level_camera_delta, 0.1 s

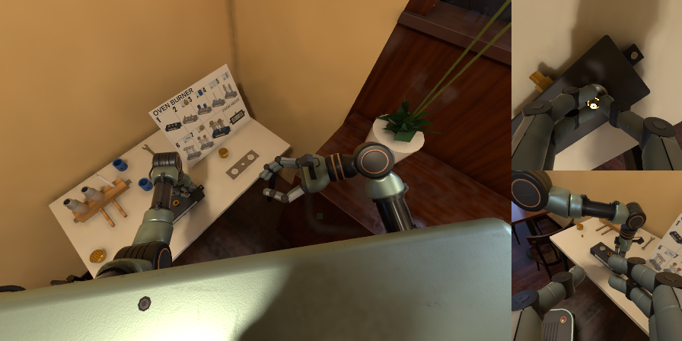R 31 472 223, -89 46 -2, -8 -11 99, 24, tips 0 -21 145, 12 20 146, -12 20 146. L -292 803 340, -5 100 0, 100 5 6, 1, tips 0 10 145, 12 -8 146, -12 -8 146. Base. Head -8 61. Camera 874, 0 88 48, 100 0 0

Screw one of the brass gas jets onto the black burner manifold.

R499500500500500500499t500500500i500500500m500500500 L498502498500562500499t500492497i500506497m500505498 B500500500
